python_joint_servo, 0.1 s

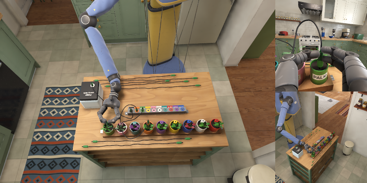R joints 8 64 -47 80 52 -24 157, 781 -844 1008, 86 -50 3, -50 -86 0, 3, tips 0 -15 159, 15 9 161, -15 13 160. Torso joints 920. Base. Camera 1235 -768 2071, -48 15 -87, 37 93 -4
arm.servo_j([0.148, 1.121, -0.822, 1.404, 0.911, -0.419, 2.743])
arm.gripper.move(0.003)
arm.move_thumb(0.000, -0.015, 0.159)
arm.move_index(0.015, 0.009, 0.161)
arm.move_middle(-0.015, 0.013, 0.160)
torso.move(0.920)
base.move(0.000, 0.000, 0.000)

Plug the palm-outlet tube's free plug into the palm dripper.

arm.servo_j([0.149, 1.119, -0.822, 1.403, 0.911, -0.417, 2.742])
arm.gripper.move(0.024)
arm.move_thumb(0.000, -0.025, 0.158)
arm.move_index(0.015, 0.024, 0.160)
arm.move_middle(-0.015, 0.023, 0.160)
